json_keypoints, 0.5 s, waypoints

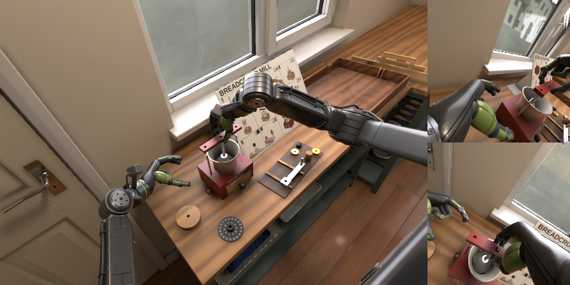R 567 -11 210, 3 14 -99, 100 9 4, 21, tips 15 30 124, 24 65 125, 6 65 125, -10 43 56, -22 42 51. L 581 140 142, -16 -84 -53, -98 20 -1, 87, tips 15 4 124, 24 -98 125, 6 -97 125, -10 -40 66, -21 -39 59. Base. Camera 109 237 682, 66 -31 -69, -54 -83 -13
{"right": {"points": [563.6, -27.6, 329.0, 546.5, -12.6, 209.4, 587.0, -8.9, 211.0], "thumb": [15.1, 29.7, 123.8], "index": [23.7, 65.2, 124.8], "middle": [6.5, 65.4, 125.0], "ring": [-9.9, 43.0, 56.1], "little": [-21.9, 41.9, 51.1]}, "left": {"points": [600.9, 240.1, 204.9, 529.0, 150.6, 141.3, 633.5, 129.2, 142.6], "thumb": [15.1, 4.2, 124.5], "index": [24.0, -97.5, 125.5], "middle": [6.1, -97.3, 125.3], "ring": [-10.1, -40.4, 66.0], "little": [-21.4, -39.1, 59.3]}, "base": [0.0, 0.0, 0.000]}

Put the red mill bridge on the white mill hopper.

{"right": {"points": [563.5, -27.8, 316.3, 553.6, -12.0, 197.0, 579.7, -9.7, 198.1], "thumb": [17.5, 49.5, 117.0], "index": [22.3, 55.7, 122.0], "middle": [5.9, 55.1, 121.3], "ring": [-10.2, 42.4, 55.9], "little": [-21.1, 41.1, 51.8]}, "left": {"points": [600.8, 240.1, 205.0, 528.8, 150.6, 141.3, 633.5, 129.2, 142.6], "thumb": [15.5, 4.7, 124.4], "index": [24.0, -97.4, 125.5], "middle": [6.0, -97.5, 125.3], "ring": [-10.2, -40.1, 65.7], "little": [-21.1, -39.1, 59.3]}}
